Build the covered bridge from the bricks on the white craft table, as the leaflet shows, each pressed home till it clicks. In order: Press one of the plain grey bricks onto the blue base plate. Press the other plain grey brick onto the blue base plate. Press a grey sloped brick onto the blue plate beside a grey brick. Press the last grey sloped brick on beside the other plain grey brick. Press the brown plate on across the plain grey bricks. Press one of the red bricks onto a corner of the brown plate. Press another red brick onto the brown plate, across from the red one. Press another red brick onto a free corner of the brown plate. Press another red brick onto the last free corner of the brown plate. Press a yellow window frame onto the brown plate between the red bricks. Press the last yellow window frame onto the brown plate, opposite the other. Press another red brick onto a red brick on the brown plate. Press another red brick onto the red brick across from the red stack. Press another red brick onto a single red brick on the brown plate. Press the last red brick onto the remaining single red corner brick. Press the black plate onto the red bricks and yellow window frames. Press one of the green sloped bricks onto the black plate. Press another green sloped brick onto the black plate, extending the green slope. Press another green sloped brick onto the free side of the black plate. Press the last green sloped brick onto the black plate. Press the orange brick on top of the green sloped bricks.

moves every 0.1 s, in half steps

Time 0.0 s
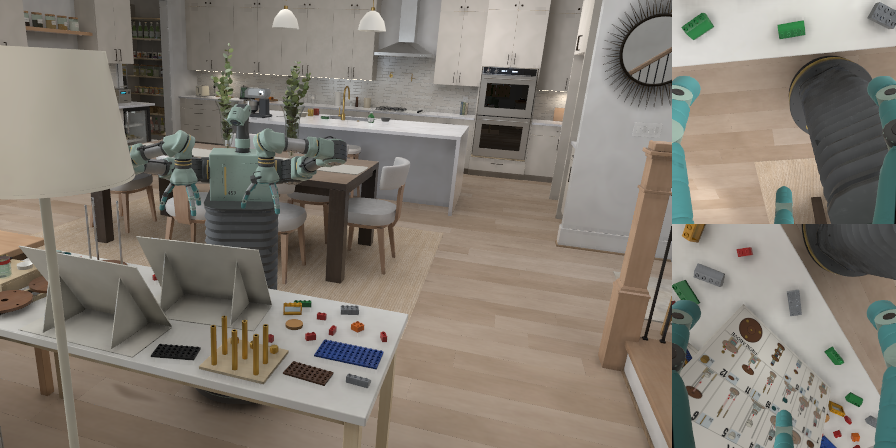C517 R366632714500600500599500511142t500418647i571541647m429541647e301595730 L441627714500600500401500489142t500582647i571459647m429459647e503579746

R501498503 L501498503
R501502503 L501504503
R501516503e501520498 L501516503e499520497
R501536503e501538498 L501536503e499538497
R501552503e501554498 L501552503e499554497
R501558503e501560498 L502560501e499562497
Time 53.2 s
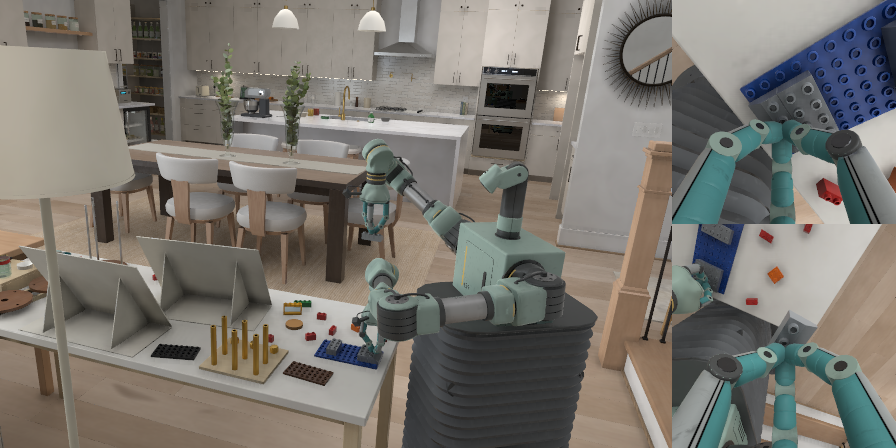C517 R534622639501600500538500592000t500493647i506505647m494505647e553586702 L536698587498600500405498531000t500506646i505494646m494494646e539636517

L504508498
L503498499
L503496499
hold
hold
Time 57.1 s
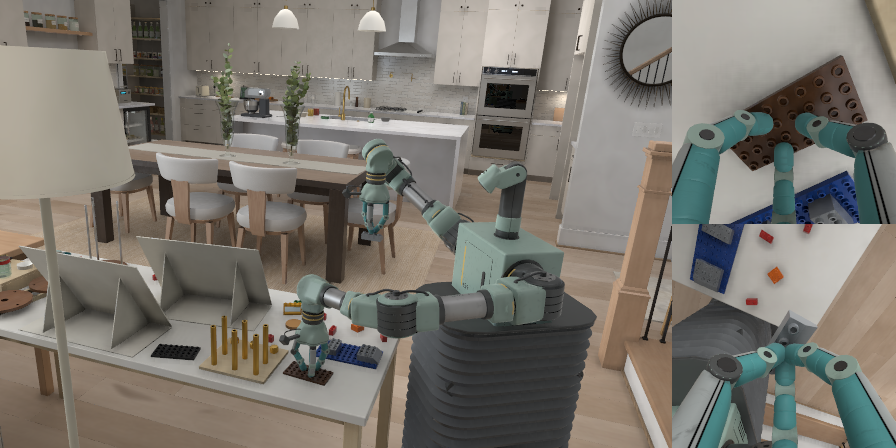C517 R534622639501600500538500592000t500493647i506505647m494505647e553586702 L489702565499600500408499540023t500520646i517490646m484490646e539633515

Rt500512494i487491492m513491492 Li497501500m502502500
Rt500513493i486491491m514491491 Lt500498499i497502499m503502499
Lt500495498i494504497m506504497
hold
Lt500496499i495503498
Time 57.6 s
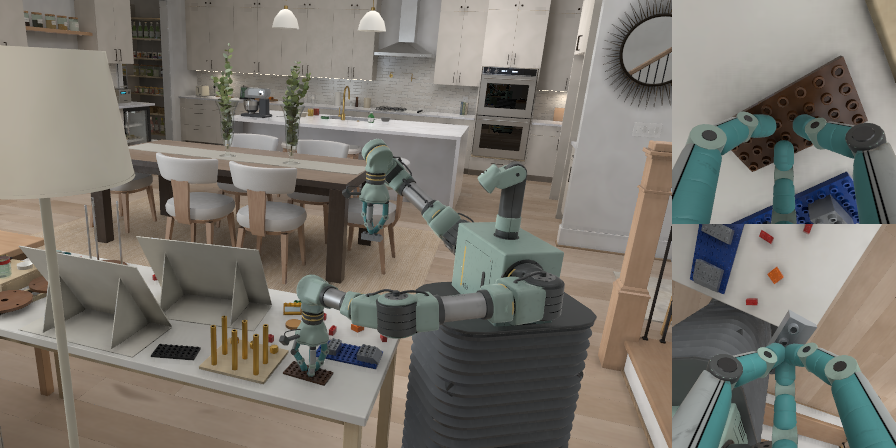C517 R533622639501600500538500592000t500493647i505504647m494505647e553586702 L489703565499600500408499540016t500517645i514492645m487492644e539633515

hold
R500502496500498500500 L502498497t500497499m503502499
R488526481500486500500 L504482498t500496498i495503498m505503498
R472554462500472500500 L509462494501500498500t500495498i494503497m506503497
R454586441502450501500 L525446478i493504497m507504497
R443606428501430503500 L548440459i494503497m506503497
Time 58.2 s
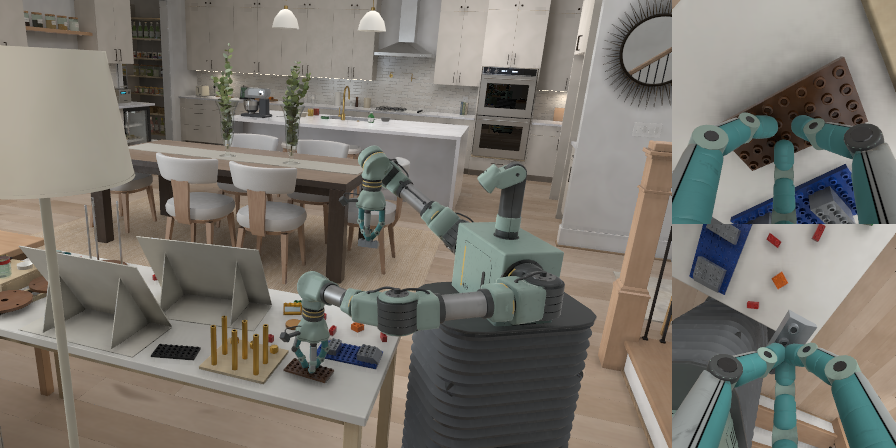C517 R531626636501600500531500595000t500493647i505504647m494505647e548588699 L490700565499600500408500540014t500516645i513493645m487493645e539631514

R440616421499414502500 L574442437
R440618421499404502500 L595448422
R441614424497400501500 L606452412
R442612427499400502500 L610458413t500494497i492504496m508504496e555484384
R442610429500400500500 L601462419t500493497i491505495m509505495
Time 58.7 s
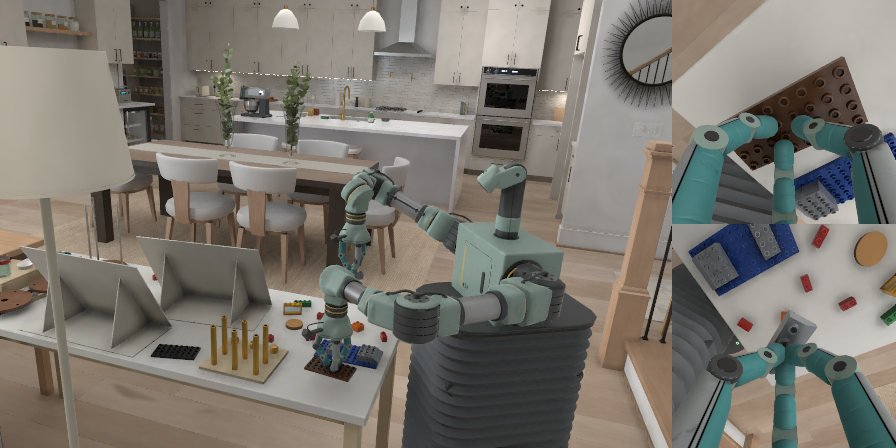C517 R518651620500600500467500594000t500493647i505504647m494505647e535597688 L506689550499600500408499540014t500516645i513493645m487493645e547624492

R441612428499400502500 L587470431m510506495
R440616426500398500500 L557478453
R438620425499400502500 L533488473
R440620426499410502500 Lt500496498i494503497m506503497
R443618432499422502500
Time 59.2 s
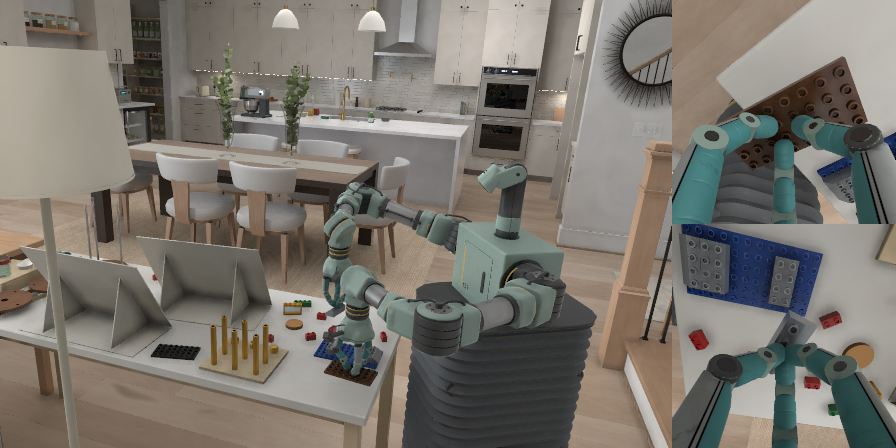C517 R505674606500600500416500554000t500493647i505504647m494505647e524607673 L517685541500600500408500540014t500516645i513493645m487493645e554623481

R458602446499444502500
R471582463499464502500
R486552480
R494528491
R499510497
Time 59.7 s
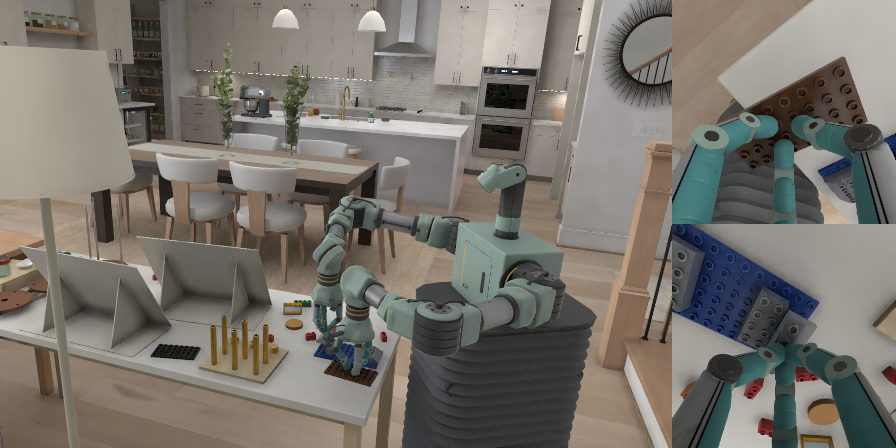C517 R499689598500600500405500531000t500493647i505504647m494505647e519615664 L518685541500600500408500540014t500516645i513493645m487493645e554623481

hold
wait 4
L502498501
R503496502 L501498503
hold
hold
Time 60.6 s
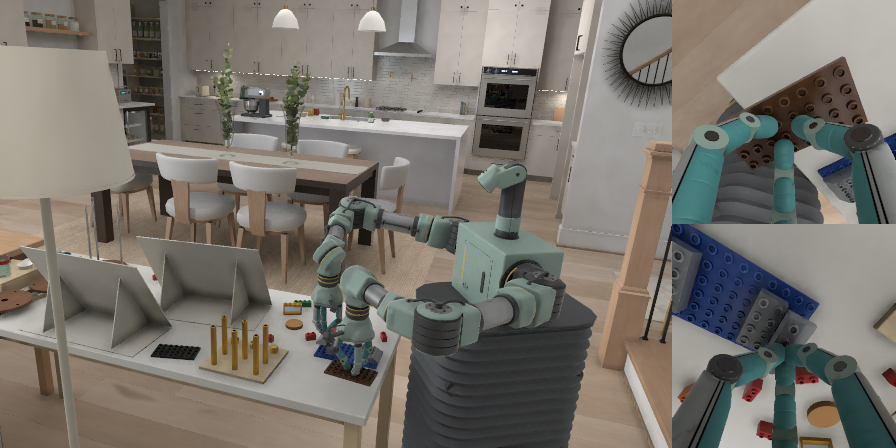C517 R499690598500600500405500531000t500493647i505504647m494505647e519616664 L517685541500600500408500540014t500516645i513493645m487493645e554623481

R502498501
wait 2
R499506502
R497514501
R497522501
R500524500
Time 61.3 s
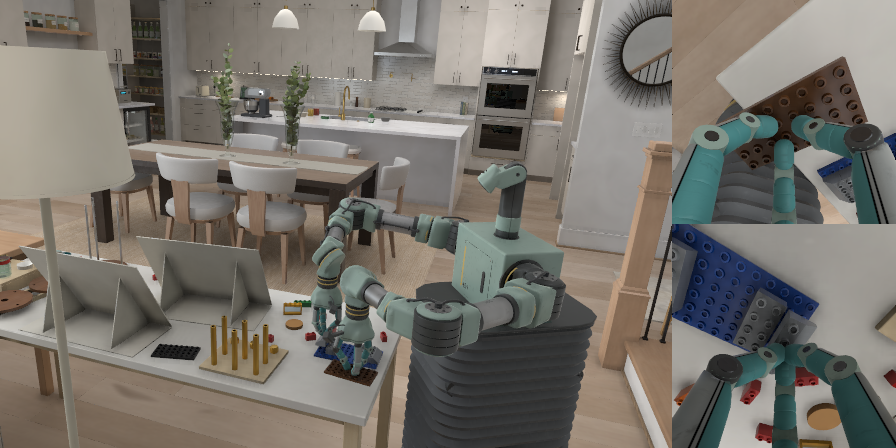C517 R499692598500600500405500531000t500493647i505504647m494505647e519617664 L517686542500600500408500540014t500516645i513493645m487493645e554623481

R503522499
R506520499
R506516501
hold
R503504502
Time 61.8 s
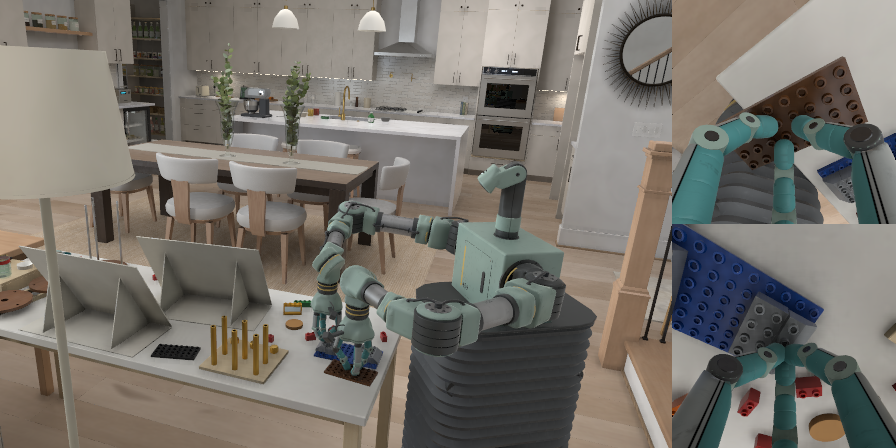C517 R499696599500600500405500531000t500493647i505504647m494505647e519619664 L517686542500600500408500540014t500516645i513493645m487493645e554623481

hold
R502500501
hold
Rt500511494i488492492m512492492
Rt500510495i489492493m511492493
R502500501t500512494i487491492m513491492
R502508501t500513493i486491490m514491490
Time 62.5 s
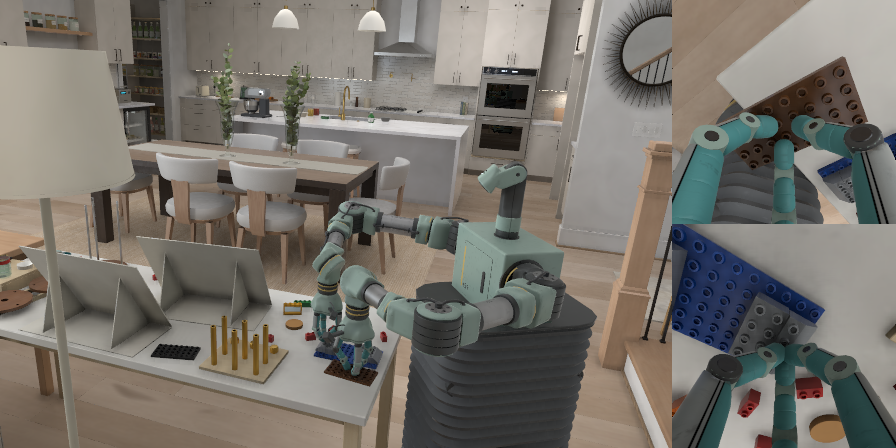C517 R499696599500600500405500531000t500493647i505504647m494505647e519620664 L517685541500600500408500540014t500516645i513493645m487493645e554623481

R502516501
R499524502
R499530502m514491491
R498534503
R498538503
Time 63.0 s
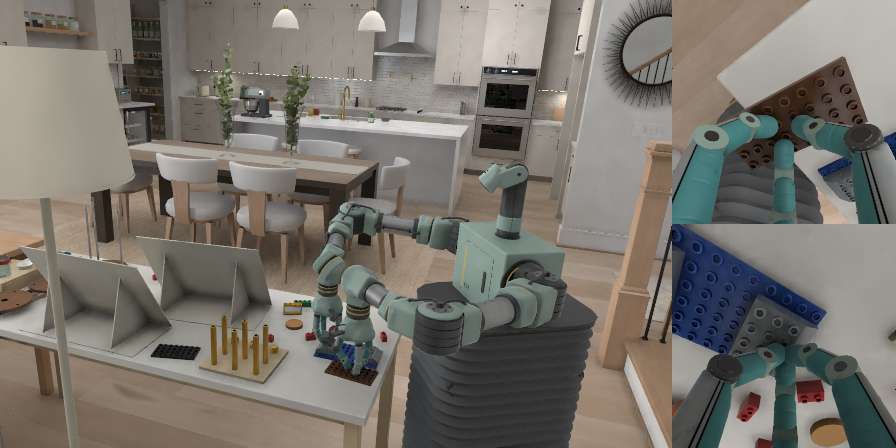C517 R499697598500600500405500531000t500494647i505505646m494505646e519621664 L518685541500600500408500540014t500516645i513493645m487493645e554623481

R498538503
R498542503
hold
R498540503
R498530503
